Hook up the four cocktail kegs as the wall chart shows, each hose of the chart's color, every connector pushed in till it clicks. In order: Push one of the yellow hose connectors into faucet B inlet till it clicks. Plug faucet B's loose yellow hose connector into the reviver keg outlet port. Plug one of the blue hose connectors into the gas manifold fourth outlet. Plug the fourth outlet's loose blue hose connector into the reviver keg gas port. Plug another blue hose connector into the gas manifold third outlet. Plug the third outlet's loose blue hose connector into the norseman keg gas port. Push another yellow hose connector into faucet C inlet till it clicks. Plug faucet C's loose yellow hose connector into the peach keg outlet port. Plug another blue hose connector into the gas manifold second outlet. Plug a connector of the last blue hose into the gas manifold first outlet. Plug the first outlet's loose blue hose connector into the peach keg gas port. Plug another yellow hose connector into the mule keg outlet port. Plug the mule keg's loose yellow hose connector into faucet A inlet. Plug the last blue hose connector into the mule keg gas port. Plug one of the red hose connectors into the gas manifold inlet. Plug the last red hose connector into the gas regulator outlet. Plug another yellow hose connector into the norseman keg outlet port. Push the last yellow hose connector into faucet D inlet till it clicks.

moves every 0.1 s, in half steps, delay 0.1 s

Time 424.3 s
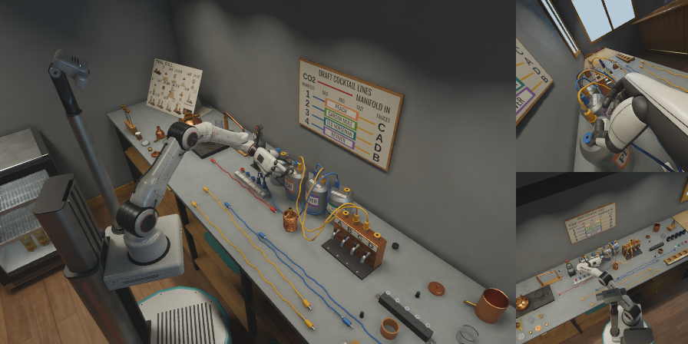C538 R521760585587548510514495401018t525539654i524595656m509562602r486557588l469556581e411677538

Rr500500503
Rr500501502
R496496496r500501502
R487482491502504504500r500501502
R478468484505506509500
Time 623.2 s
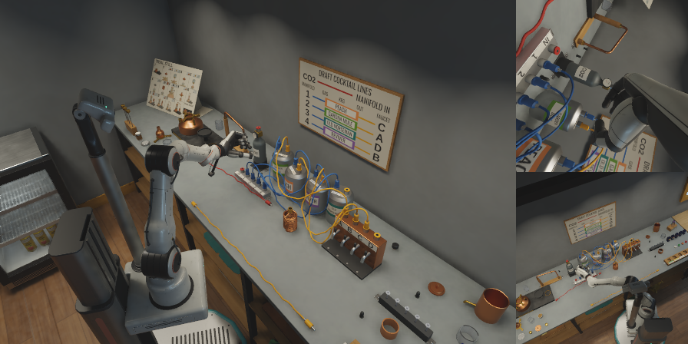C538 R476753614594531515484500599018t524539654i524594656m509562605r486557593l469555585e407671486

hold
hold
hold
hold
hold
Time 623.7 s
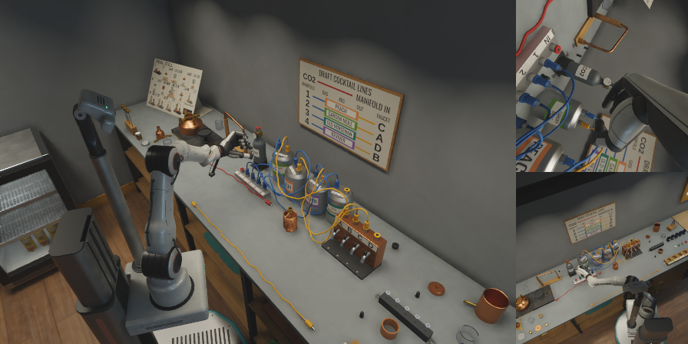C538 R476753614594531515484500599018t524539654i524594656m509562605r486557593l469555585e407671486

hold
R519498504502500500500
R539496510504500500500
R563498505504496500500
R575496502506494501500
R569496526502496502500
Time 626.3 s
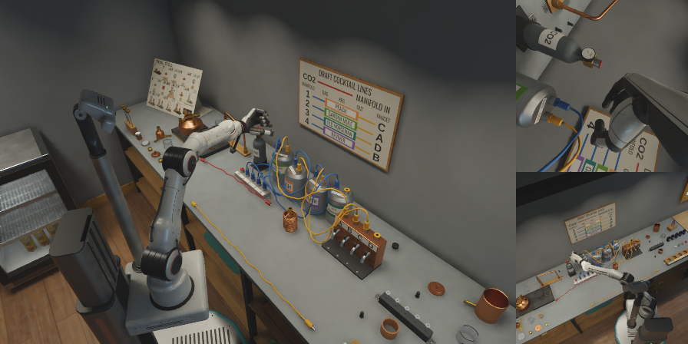C538 R503733633594531515484500599018t524539654i524594656m509562605r486557593l469555585e417680496

hold
R502526498t500503500i500497500
R504554500t500505500i500495500
R506568499
R506558499t500498500i500499500
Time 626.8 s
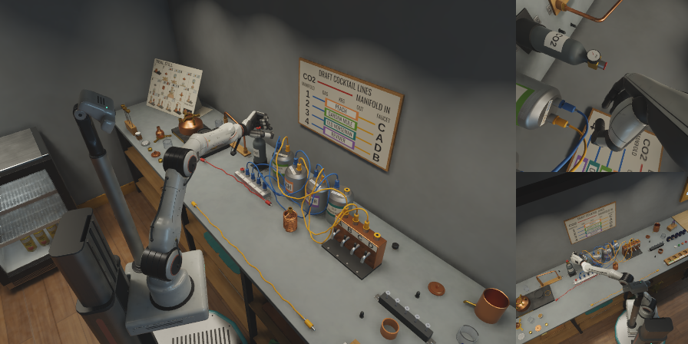C538 R503740633594531515484500599013t524543654i524591657m509562605r486557593l469555585e418682498

R514546498t500505498i501493497m500500498r500500499l501500498
R522536502t500499500i500499500m500500501r500500501l501500500
R528522503t501503499i501496499m500500501r499500500l500500499
R530514503t500499501i500502501r500500501l500500501
R530504501t500500501
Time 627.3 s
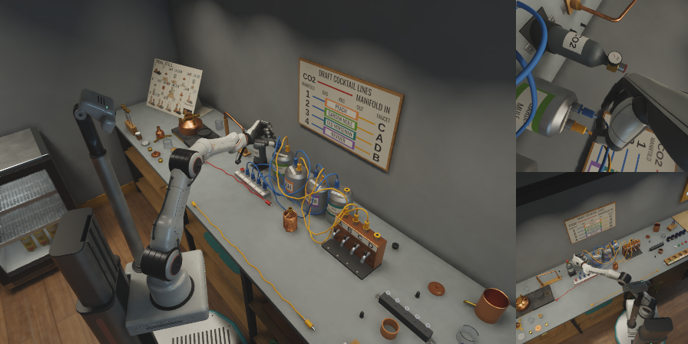C538 R509751634594531515485500599009t525544653i525587656m509562605r486557593l470555584e422687502

R524502501
R514498500
hold
hold
hold
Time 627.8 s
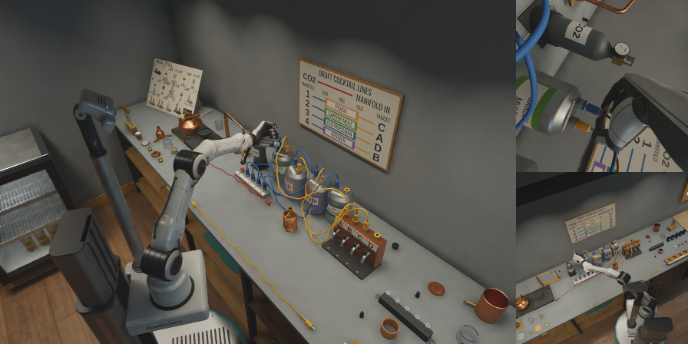C538 R513752635594531515484500599010t525544654i525589656m509562605r486557594l470555585e424689503

Rt500503500i500498500
Rt500505500i500496500
Rt500505500i500495500
Ri500495500
Rt500502500i501495500
Rt500502500i501496500
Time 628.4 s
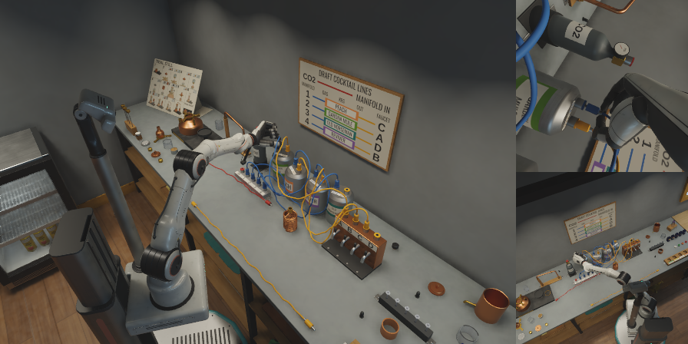C538 R513752635594531515484500599002t525549655i525583657m509562605r486557594l470555585e424689503

Rt499503500i500497500
Rt500499500i499500500
Rt500501499i500498499m500500499r500500499l500500499
Rt501503498i501495498m500500496r500500496l501500496
Rt501507497i502492497m500500495r500500496l501501496
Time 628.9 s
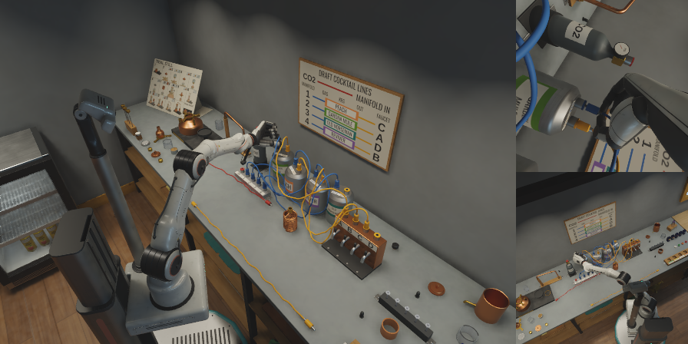C538 R513752635594531515484500599000t525551654i526579656m509562603r486557592l470555583e424689503

Ri501494497m500500495r500500496l501501496
Rt501507498i501494498m500500495r500500496l501501496
R498496496m500500496r500500496
Rm500500496r500501496l500501497
R498498496t500506498m500500496r499501496l500501497
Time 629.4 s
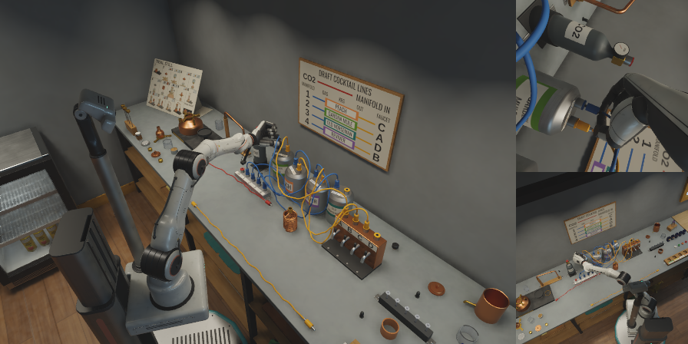C538 R513752635594531515484500599000t525553654i527577656m509562596r487557586l470557577e424689503

Rt500504498i500496498m500500496r499501496l500501497
R498500496t500503499i500497499m500501497l500501497
R498504496i500498499r500502499l500501499
R498510496t500502499m500501502r500502501l500500501
R500514498i500498499m500500504r500501503l501499503
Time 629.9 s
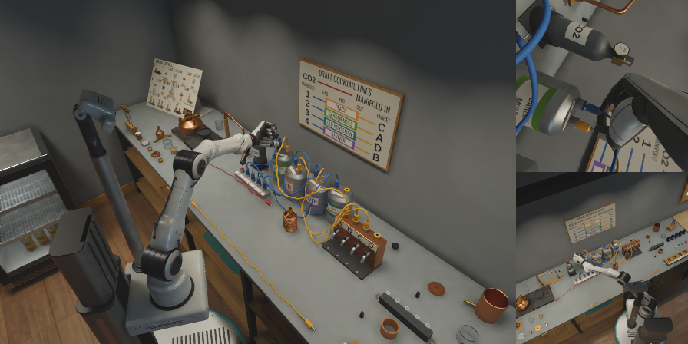C538 R513752634594531515484500599000t523553654i526578657m509563592r486559582l469558574e424689503

R500514498t501501500m500499505r500500504l501499504
Ri500498499m500499505r500499504l501499504
Rm500500504r500499503
Rm500500503r500499503l500499502
Ri500498500m499500503l500499502
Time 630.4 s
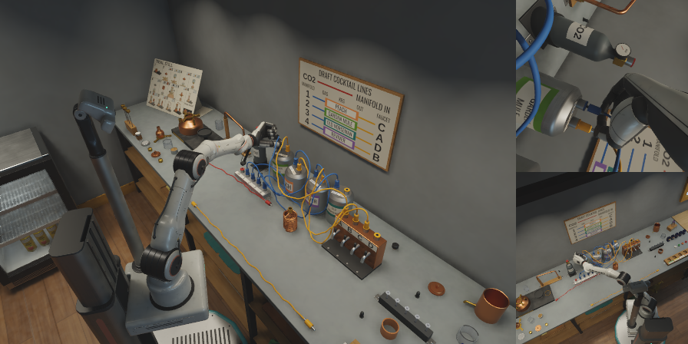C538 R513753635594531515484500599000t524552655i526579657m509562599r486558589l469556580e424689503

R500502496t501500500i500500499m499500503r500500502
R500498498t501498500i500503500m500500503r500500503l501500502
R500494498t501497500i500505500m500500503l500500503
R498492496t500497500i499505500m500500503r500500503
R496490496m500501503l500500502
R494494497
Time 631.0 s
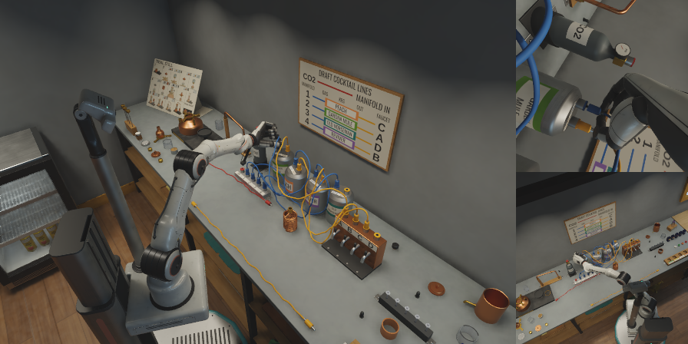C538 R513752634594531515484500599003t524549655i525585657m509561604r486558593l469556584e424689502

Rm500500501
Ri500499500
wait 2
Rt500505500i500495500
hold
Rt500504500i501494500
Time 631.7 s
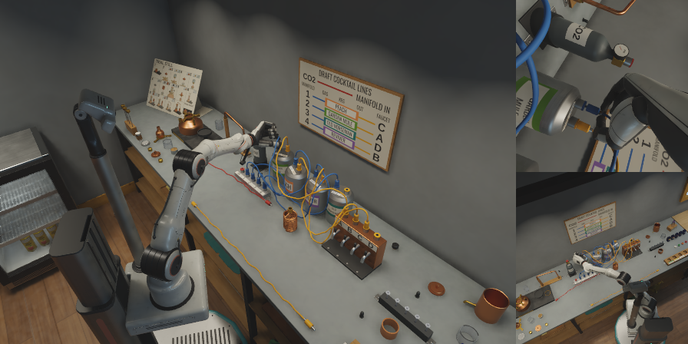C538 R513752634594531515484500599000t524551655i525583657m509561605r486558593l469556584e424688502

Rt500498500i501494500
Ri501494500
Rt500503499i500497498m500500499
R498498496t501508497i501495496m500500496r500500496l501500497
Rt501511496i501493495m500499495l501501496
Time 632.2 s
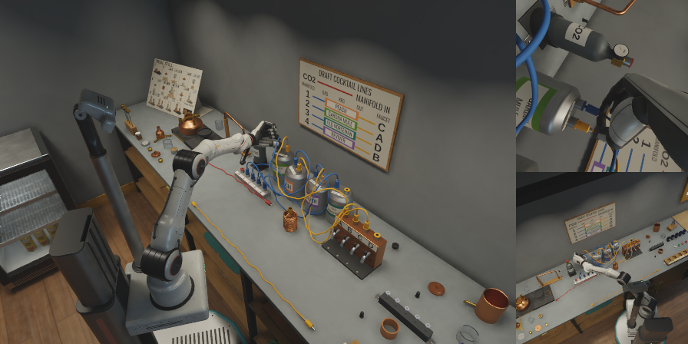C538 R513752634594531515484500599000t524551655i526578657m509562605r486558593l469556584e424688502

Rm500500495r500500496
Rm500500495r499500496l501501496
Rm500500496r499500496
Rm500500496r500501496l500501497
Rm500500496r500501496l500501497
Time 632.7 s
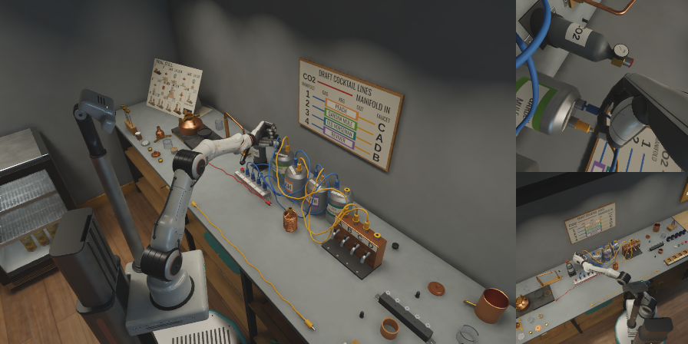C538 R513752634594531515484500599000t524553654i526578657m509561597r486558586l470557578e424688502

Rm500500496r500501496l500501497
Rm500501496r500501496l500501497
hold
Rm500502498r499502498l500501498
R500502498t503515493i503485491m500501500r499501500l501500500
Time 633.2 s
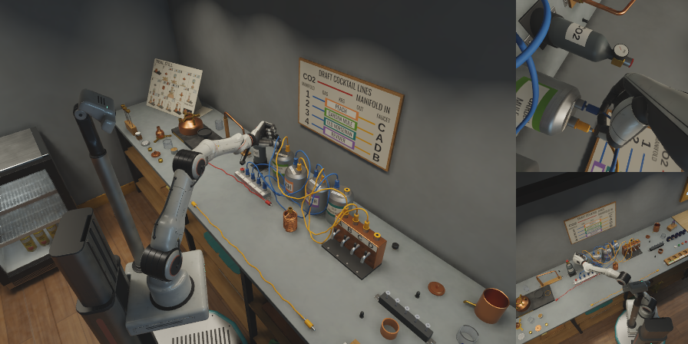C538 R512752634594531515484500599000t524553654i526578657m510563590r486560580l469559573e424688502

R500510498t504525486i505476484m500500501r500501501l501499501
R500518496t506531481i507470478m500500501
R499524492m500501499r500501499l500500499
R501534490
R501546492
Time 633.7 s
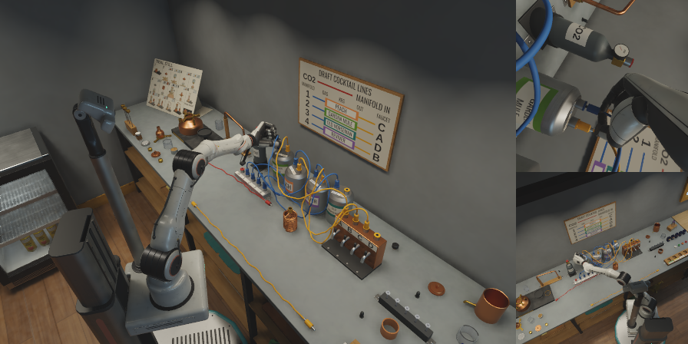C538 R513753634594531515484499599000t523556653i526578656m510564590r486561580l469559573e424688503

R503558490
R503566488r499501499
R504570485
R504568485
R503566488
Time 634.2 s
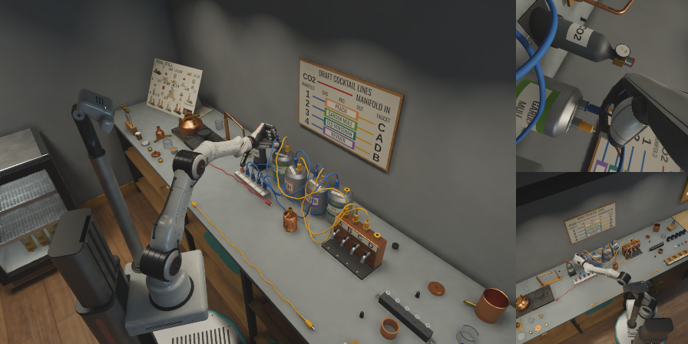C538 R513755634594531516485496599000t521558652i526580657m510564590r485561580l469559573e424689503

R501560490492498499500
hold
R499558492
R497544494
R496518496
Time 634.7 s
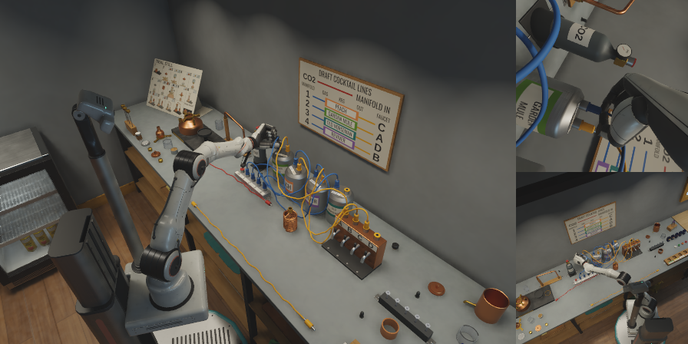C538 R513755634594531516484497599000t521558652i526580657m510564590r485561580l469559573e424689503

R496506498
hold
R496506496
hold
hold
R498502496t507525485i506472481m500500501r500500501
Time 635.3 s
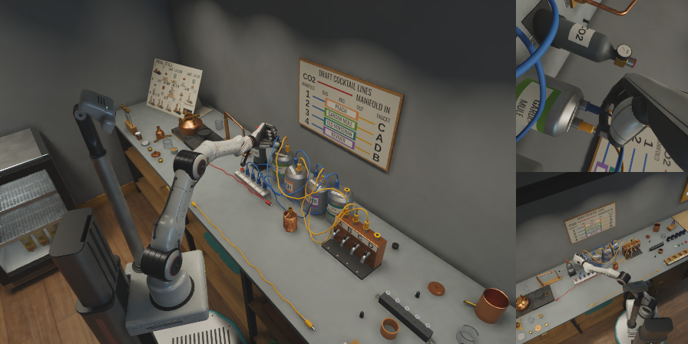C538 R513754634594531515484499599000t521557653i526579657m510564590r485561580l469559573e424689503

R498496496t505511493i503485490m499501504r500500504l501498505
Rt504495500i500502498m499498512r500497507l502497510
Rt503489502i499509500m500498508r500496511l501498506
R498496496t503489502i499509500m500499505
Ri499507501m500500503r500499506l500500502
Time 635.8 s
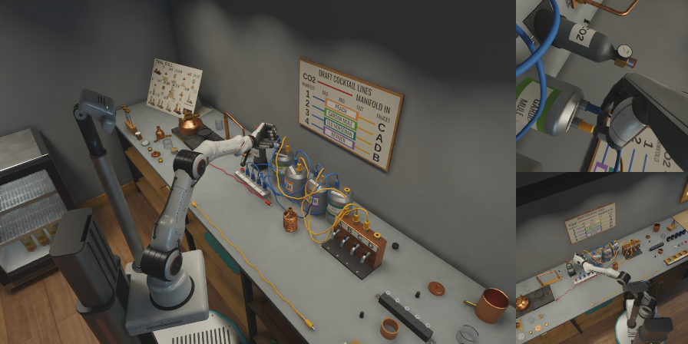C538 R513754634594531515484500599006t525547654i525587656m509562600r486557591l469556580e424689502

R500496498t500498500i500501500
Rm500500503l501500502
R494498497t499496500i499503500m500500503l501500502
R481496494t499494500i499506500m500500503
R467494490
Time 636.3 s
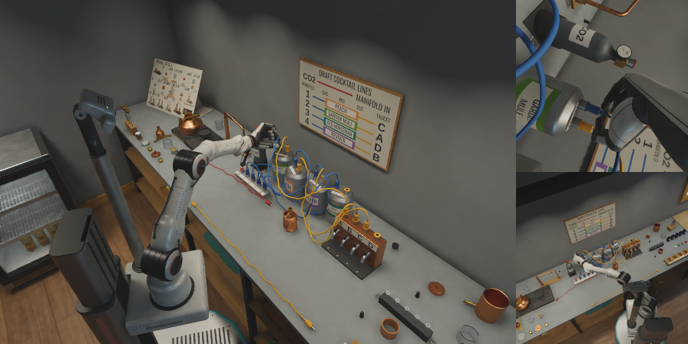C538 R511754634594531516484500599014t524541654i524592657m509562605r486557594l470556584e423688502

R456492483500502502500
R443492472502504504500
R429496460505508508500
R426502446508512513500
R428506436508518521500
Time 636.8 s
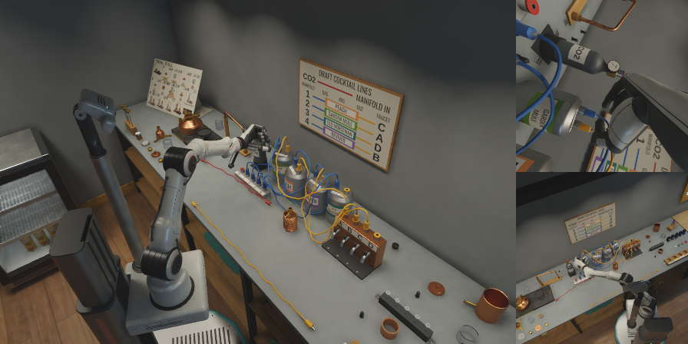C538 R495753625593536513488495599018t524539654i524594657m509562605r486557594l470556584e415679495

R442512430511524525500
R458516434511526527500
R471522435511526529500
R479520440511526527500
R483524440511526529500
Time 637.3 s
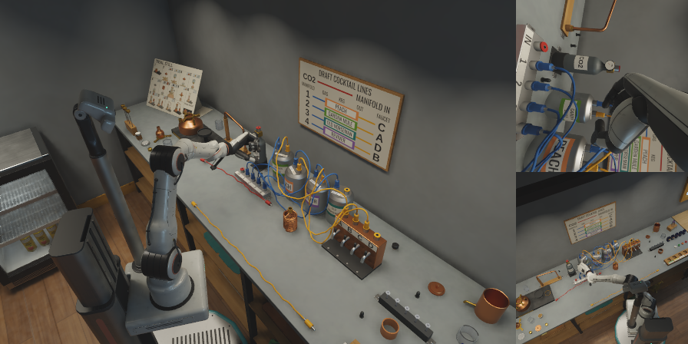C538 R484759607583556499512484598018t524539654i524594657m509562605r486557594l470556584e409672486

R485526439511526529500
R484530433513526527500
R480536430513526527500
R476542428511526527500
R470550427509528527500
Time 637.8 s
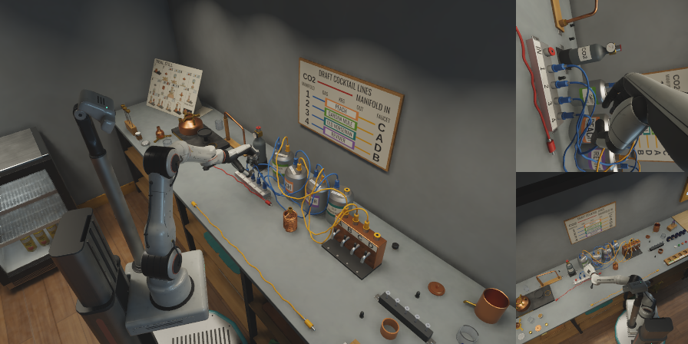C538 R477769589564576490539479590018t524539654i524594657m509562605r486557594l470556584e407667478

R468550431509526527500
R469550435511524529500
R475546438511524529500
R480546444509524529500
R488548451509524529500
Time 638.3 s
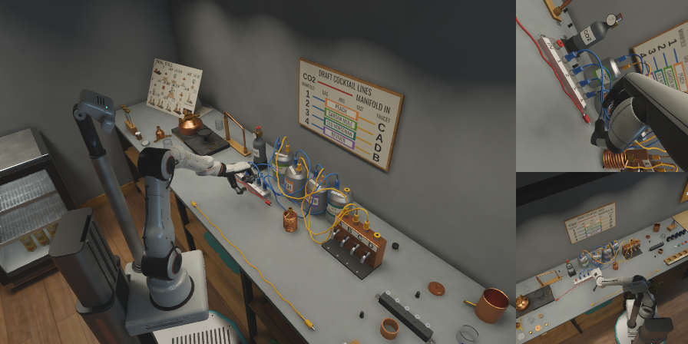C538 R469783572540591487562483576018t524539654i524594657m509562605r486557594l470556584e406664472

R501554456511524529500
R516556466511522525500
R530554479508516521500
R537550488506512515500
R538536498503508508500
